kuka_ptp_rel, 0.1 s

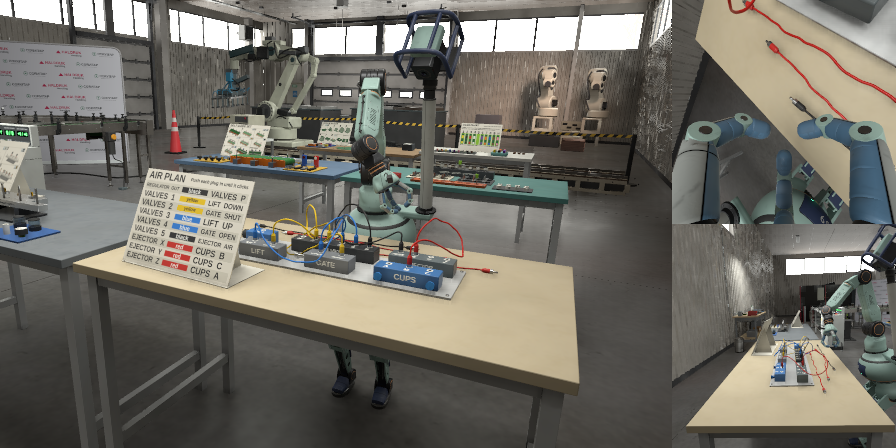R joints -14 0 127 46 47 67, 310 225 139, -4 56 -82, 6 -82 -57, 34, tips 0 -25 133, 21 12 133, -21 13 133. Torso joints 218. Base. Camera 1885 680 510, -88 -39 -25, -41 91 3

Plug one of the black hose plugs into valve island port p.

PTP_REL {A1 -1.18, A2 3.13, A3 0.96, A4 4.52, A5 -3.25, A6 -4.41}
GRIP(33.8)
